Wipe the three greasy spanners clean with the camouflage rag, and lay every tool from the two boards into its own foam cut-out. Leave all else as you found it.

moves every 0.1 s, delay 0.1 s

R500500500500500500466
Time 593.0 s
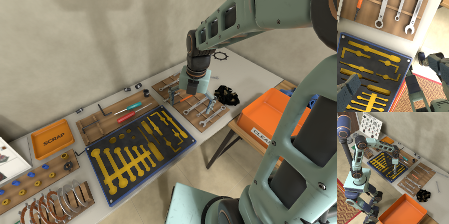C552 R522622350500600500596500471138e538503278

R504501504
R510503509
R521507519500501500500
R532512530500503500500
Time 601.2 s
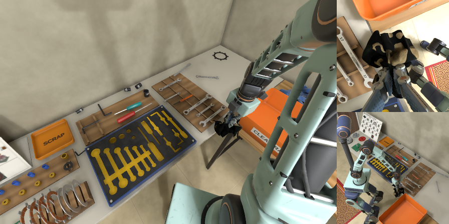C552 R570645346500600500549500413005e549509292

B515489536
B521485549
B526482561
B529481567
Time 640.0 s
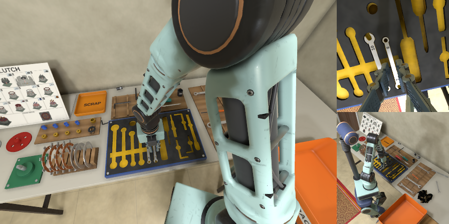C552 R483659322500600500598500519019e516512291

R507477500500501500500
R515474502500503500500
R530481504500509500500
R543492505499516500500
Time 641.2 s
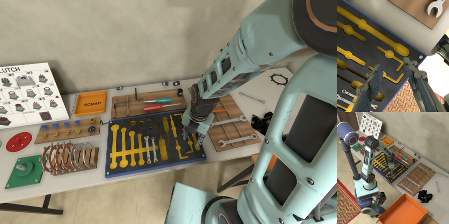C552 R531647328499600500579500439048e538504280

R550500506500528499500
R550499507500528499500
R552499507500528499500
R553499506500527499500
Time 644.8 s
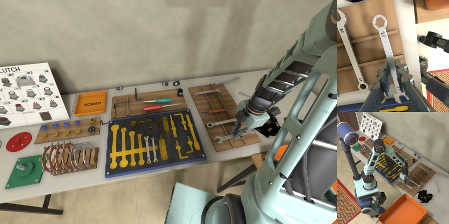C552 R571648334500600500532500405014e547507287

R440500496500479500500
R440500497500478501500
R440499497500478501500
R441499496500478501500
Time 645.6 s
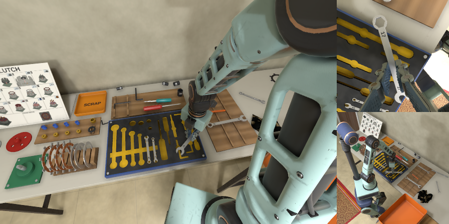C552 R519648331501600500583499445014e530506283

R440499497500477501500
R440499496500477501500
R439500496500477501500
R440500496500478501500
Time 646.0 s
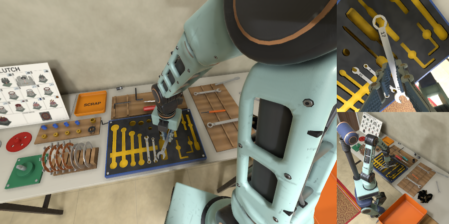C552 R492648329501600500597499476014e521508286

R440500497500478501500
R440499497500479501500
R441499497500483501500
R443501497500487501500
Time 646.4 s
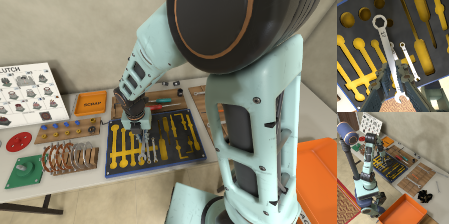C552 R466648328501600500600499508014e510514290

R454508497500492501500
R467515498
R482517499500499501500
R493516500
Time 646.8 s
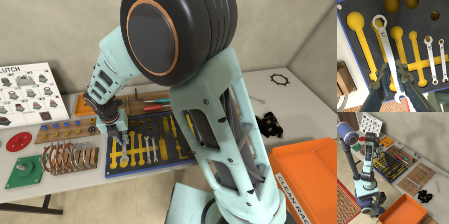C552 R447652326501600500598500518014e500521294

R499510501
hold
hold
R501499500
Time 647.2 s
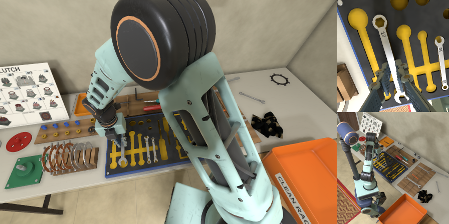C552 R447656326500600500598500519014e499523295

hold
R500502500
R500505500
R500507500
R500507499
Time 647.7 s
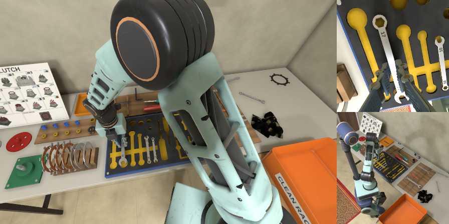C552 R447657326500600500598500519014e499523296

R500504499
R500503500500501500510
R500501500500501500509
R500500500500500500500e502500503
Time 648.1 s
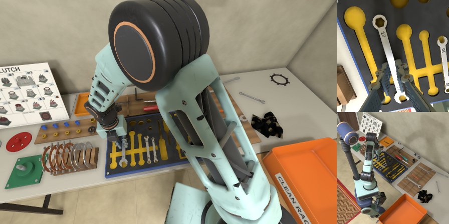C552 R447659326500600500598500518019e498524296

Re503500503
R501499500500500500516
R500493499
R499484501
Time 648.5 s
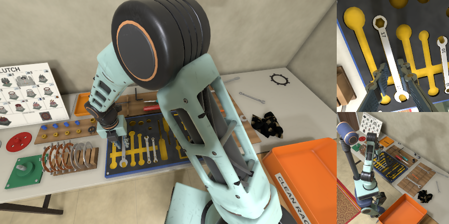C552 R447659326500600500598500518030e499524297

R495477506500504500500
R489474512500509500500
R484482517500518500500
R481493521500526500500
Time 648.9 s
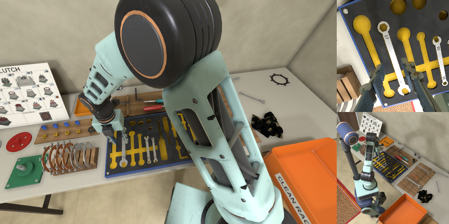C552 R444649330500600500600500508039e500522295

R480499523500530500500
R479500523500531500500
R481500522500529500500
R480500522501530500500
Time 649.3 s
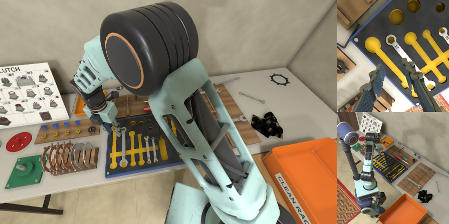C552 R435648339500600499593499464039e492529297

R481501522501530500500
R480500522501530501500
R480500523501530501500
R480500523501529500500
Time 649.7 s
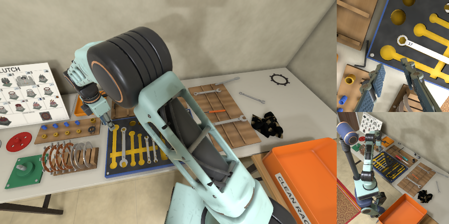C552 R426648349500600500568500427039e484538299

R477501526500525500500
R475503528500519501500
R481507522501510501500
R489509513
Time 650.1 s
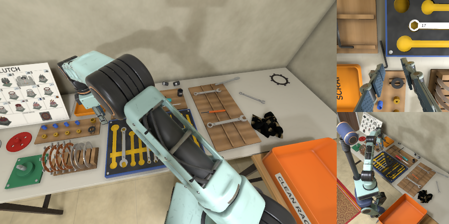C552 R417649360500600499540499408039e478553304

R495506506
R499502502500500500500
hold
hold
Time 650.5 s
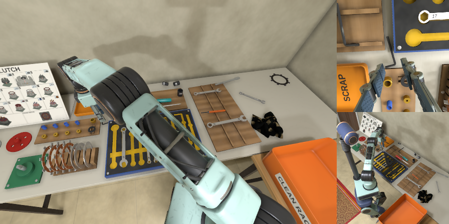C552 R415651362500600500539500408039e477556305

R500507500500500500478
R499515499
R499522499
R500526498
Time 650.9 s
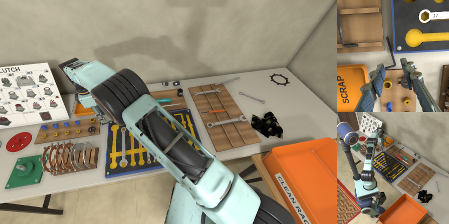C552 R415655362500600499539499408028e476559306

R500523499
R500518499
R500512500501500501500
R500508500501500501483
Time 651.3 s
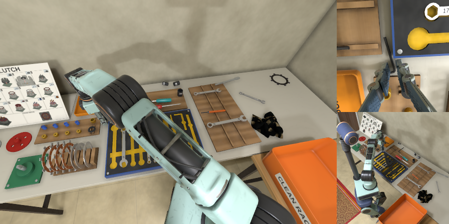C552 R415665362500600500539499408017e475562306

hold
hold
hold
hold
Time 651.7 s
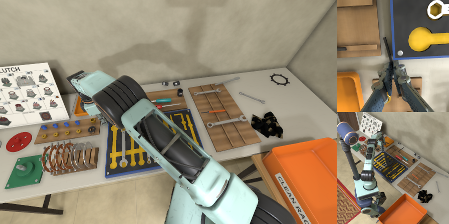C552 R415666362500600500539500408005e475562306

hold
R500499500
R500492500
R500483500
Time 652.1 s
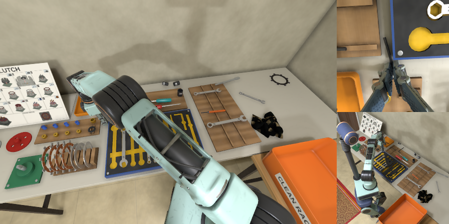C552 R415666362500600500539500408004e475562306

R501470500500499500500
R504462499500498499500
R514467495500496499500
R526477491499493500500
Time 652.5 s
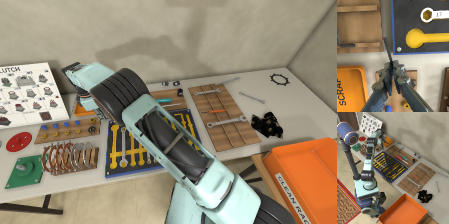C552 R416652361500600501541501409004e478552304

R541489487499487500500
R552496484499482499500
R555500481499480499500
R557501480499478499500
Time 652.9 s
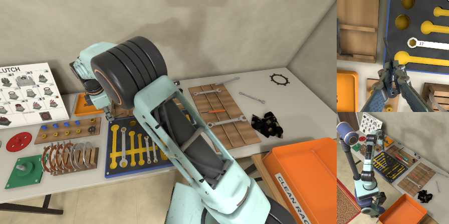C552 R435648355500600501560501420004e491532300

R557500481499478499500
R558501480500477499500
R558501480500477499500
R557500481499478499500
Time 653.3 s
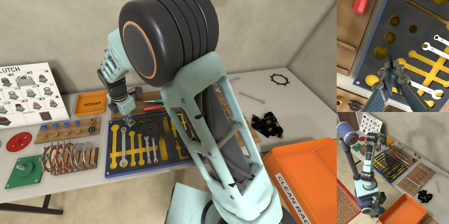C552 R459648347499600501583501444004e506519296

R558500481499478499500
R558500481499478499500
R557500480499477499500
R556500481499477499500
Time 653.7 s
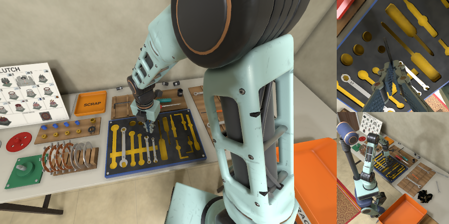C552 R484648339499600501597501475004e521511291

R557500481499478499500
R557500481499479499500
R556500482500481500500
R554502482500485500500
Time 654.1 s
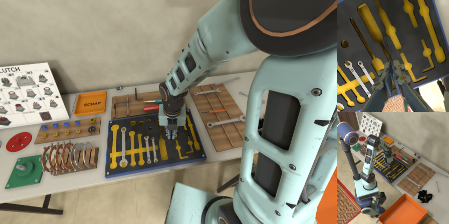C552 R509648331499600500600501507004e534506284

R545508485499491499500
R531514490
R518518494500499499500
R507516498
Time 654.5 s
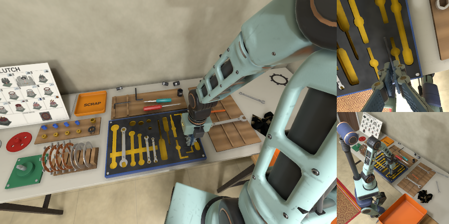C552 R527653325499600500598501518004e539506285

R502509499500500499500
R500503500
hold
hold
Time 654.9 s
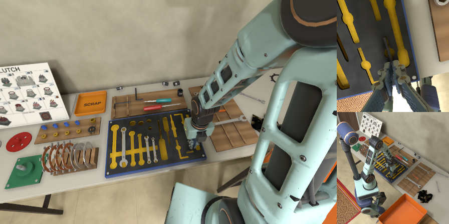C552 R527656325500600500598500519004e538507288

R500503500
R499505500
R499507500
R500506500
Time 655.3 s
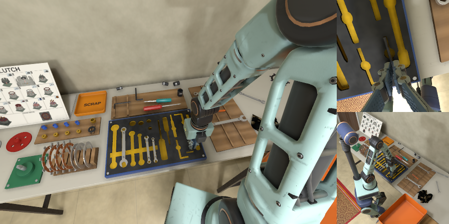C552 R527658325500600500598500519004e538508290

R500505500
R500503500500500500510
R500501500500500500507
R500500500
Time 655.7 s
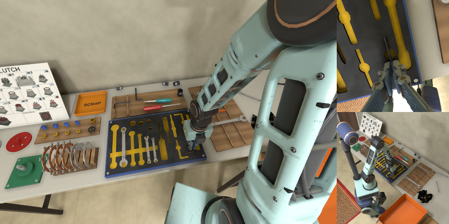C552 R527660325500600500598500518011e538509291

hold
R500499500500500500534
R500493500
R500485501
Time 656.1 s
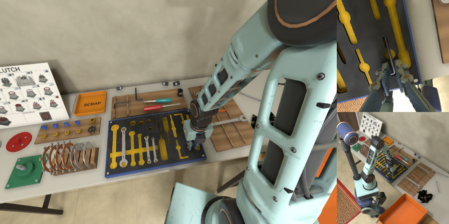C552 R527659325500600500598500518015e538508290

R502477506500501500500
R505474514500503500500
R510481529500509500500
R514491543500516500500
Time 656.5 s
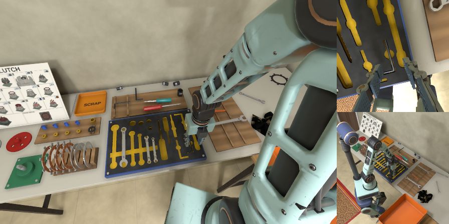C552 R529649329500600500599500515047e540505284

R516498549499523500500
R516500549500528500500
R516499549501530500500
R516499549501530500500
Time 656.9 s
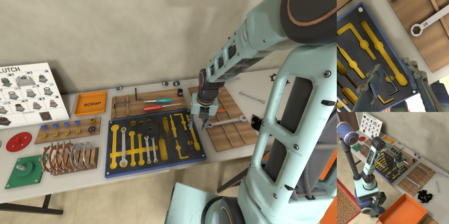C552 R536648350500600500598500478047e541511296

R516500549501529500500
R516500551501529500500
R516499550500529500500
R516499549500530499500
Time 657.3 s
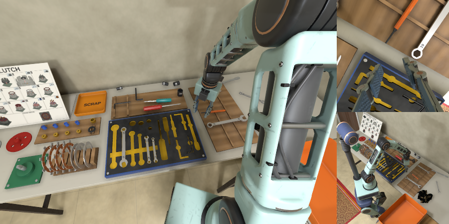C552 R543648372499600499579500438047e541520309

R516500549501529499500
R515499550502529499500
R517499551501529500500
R517499552501527500500
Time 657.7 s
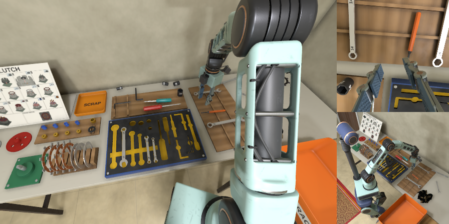C552 R549647393500600499544499410047e540533322

R517500552501519500500
R515499549502511500500
R513499537
R507499523
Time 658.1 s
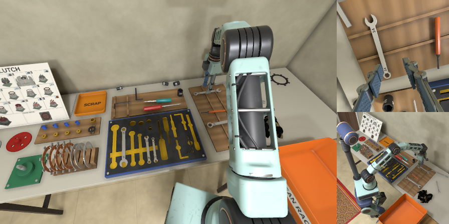C552 R556647414499600499520499402047e544552333

R503499512501500499500
hold
R500500501501500500500
hold
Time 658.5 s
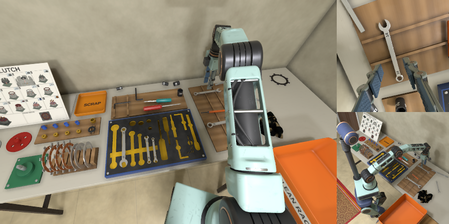C552 R558647418500600499520499402047e544556334

R500500500501500500478
R503506500
R506513500
R509522500
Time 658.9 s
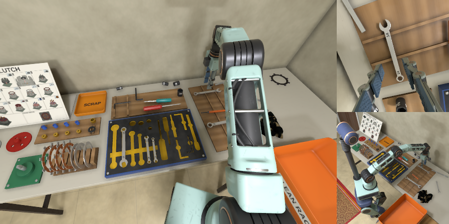C552 R559649418500600500520500402034e545556335

R509525501
R507523500
R504518500
R501512500
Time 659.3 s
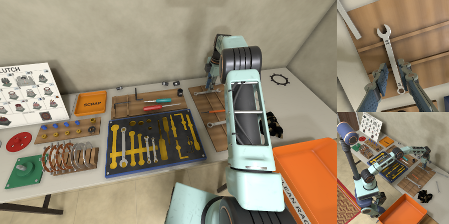C552 R562659418500600500519500402025e547561336

R500508500500500500475
hold
hold
hold
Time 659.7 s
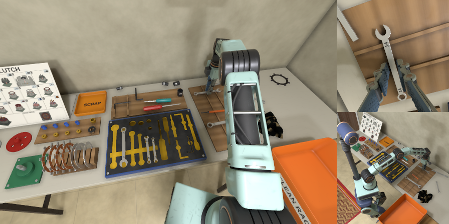C552 R562662418500600500519500402012e547562337

hold
hold
R500498500
R500492500
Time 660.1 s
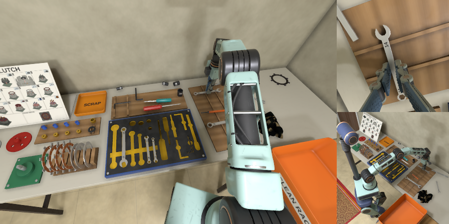C552 R562661418500600500519500402012e547562337

R500483500
R497473497500499500500
R492468492500498500500
R480474483500496500500
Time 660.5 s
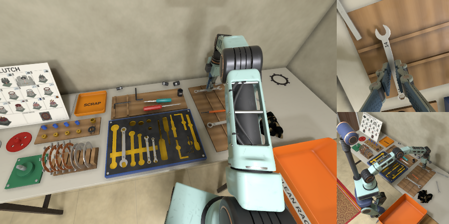C552 R561653417500600500520500402012e545555334

R469486473499492500500
R461496466499487500500
R457499462500482500500
R454499459500478500500
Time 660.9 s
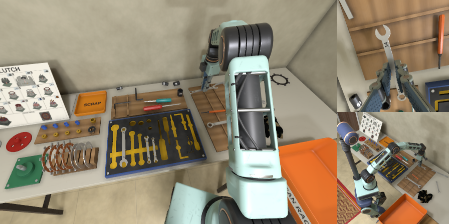C552 R547648405500600501535501406012e537538324

R454499459499477500500e487471476
R455500459498477500500e489476478
R455500460499478500500
R453499459499477500500
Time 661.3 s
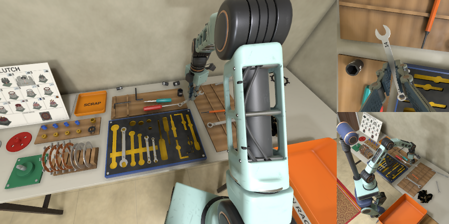C552 R527648387500600501565501424012e531526314

R455499460499477500500
R455500460499477500500
R454500459499477500500
R454500460499477500500
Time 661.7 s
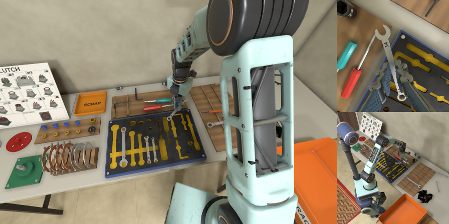C552 R507648370500600501587500451012e525519305

R455500461499478501500
R455500460499477501500
R454499459500477500500
R454499459500477500500
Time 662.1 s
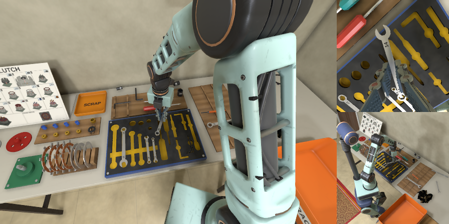C552 R487648352500600501599500484012e519515298

R454500460499478500500
R455500461499483500500
R457501463499487501500
R464507468500492501500
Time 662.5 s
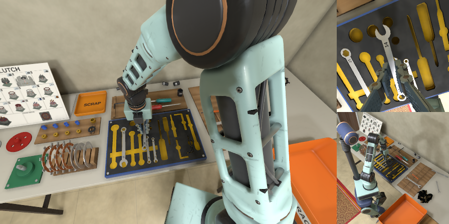C552 R467648335500600500599500513012e511515292

R473514476500496501500
R485518487
R495516496
R500510499
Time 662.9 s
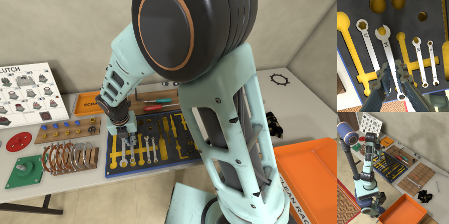C552 R458654326500600500598500519012e505518293

R500503500
hold
hold
R500503499
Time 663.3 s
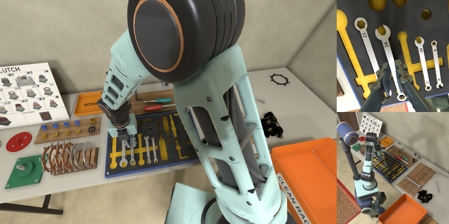C552 R457656326499600500598501519012e505518294

R499506499500500499500
R499507499
R499506500
R500505500
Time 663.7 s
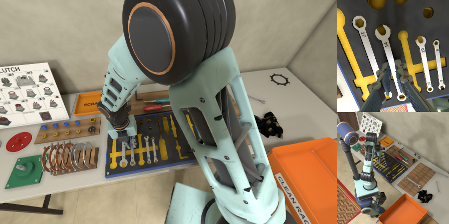C552 R457659326500600500598500519012e503520295

R500503500500500500510
R500501500500500500509
hold
hold
